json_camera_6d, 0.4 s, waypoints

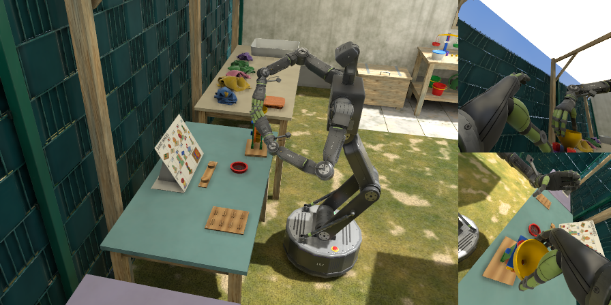R 197 -273 2411, -3 84 55, -22 53 -82, 95, tips 15 -10 124, 21 99 125, 4 101 125, -12 98 121, -28 95 107. L 192 -204 2176, -3 -50 86, 49 75 45, 96, tips 15 32 110, 21 -125 112, 4 -125 113, -12 -125 109, -29 -120 89. Base. Camera 1282, 2 -85 -52
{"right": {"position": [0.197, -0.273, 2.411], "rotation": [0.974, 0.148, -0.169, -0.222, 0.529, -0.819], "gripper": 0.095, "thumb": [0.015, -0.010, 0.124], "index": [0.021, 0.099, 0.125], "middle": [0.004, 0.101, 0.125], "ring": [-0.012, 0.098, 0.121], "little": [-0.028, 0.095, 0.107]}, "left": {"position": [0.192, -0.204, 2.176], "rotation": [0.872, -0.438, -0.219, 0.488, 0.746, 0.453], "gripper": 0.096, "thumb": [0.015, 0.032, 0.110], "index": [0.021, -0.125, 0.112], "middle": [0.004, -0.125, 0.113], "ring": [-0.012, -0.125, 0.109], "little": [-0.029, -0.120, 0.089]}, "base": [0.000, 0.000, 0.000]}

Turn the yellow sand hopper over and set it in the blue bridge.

{"right": {"position": [0.197, -0.278, 2.407], "rotation": [0.974, 0.148, -0.169, -0.222, 0.529, -0.819], "gripper": 0.096, "thumb": [0.015, -0.022, 0.118], "index": [0.021, 0.112, 0.120], "middle": [0.004, 0.113, 0.122], "ring": [-0.012, 0.113, 0.118], "little": [-0.028, 0.108, 0.100]}, "left": {"position": [0.207, -0.168, 2.233], "rotation": [0.817, -0.576, -0.036, 0.566, 0.787, 0.246], "gripper": 0.096, "thumb": [0.015, 0.021, 0.118], "index": [0.021, -0.116, 0.118], "middle": [0.004, -0.117, 0.119], "ring": [-0.012, -0.115, 0.117], "little": [-0.028, -0.112, 0.096]}, "base": [0.000, 0.000, 0.000]}
